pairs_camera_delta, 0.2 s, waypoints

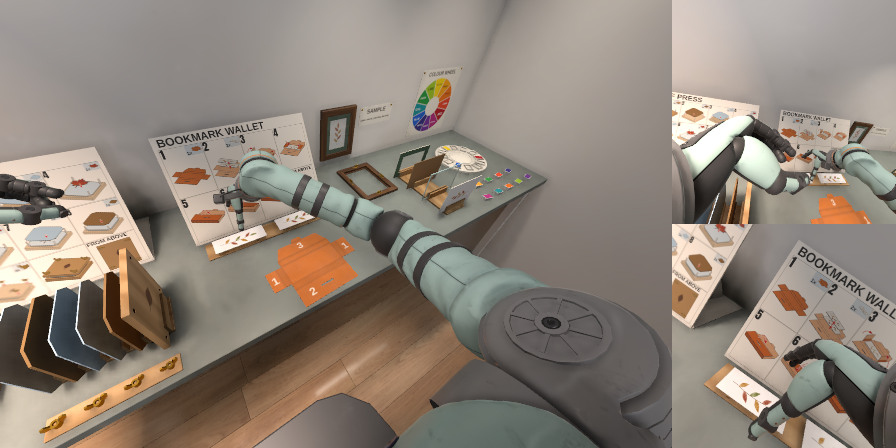R -261 -24 631, -29 76 58, -53 -63 57, 81, tips 13 -10 103, 18 89 104, 3 90 105. L -306 -24 257, 59 -2 81, 70 52 -50, 23, tips 16 -12 104, 18 -48 106, 4 -48 99. Base. Camera 578, 6 -69 -72

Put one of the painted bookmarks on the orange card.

R: position x=+0 y=+0 z=+0 thumb thumb_x=+0 thumb_y=+0 thumb_z=+0 | L: position x=+0 y=+0 z=+0 grip=-10 thumb thumb_x=+0 thumb_y=+0 thumb_z=+0 index index_x=-1 index_y=+11 index_z=-5 middle middle_x=+0 middle_y=+11 middle_z=-8 | base forward=+0 left=+0 turn_left=+0.0
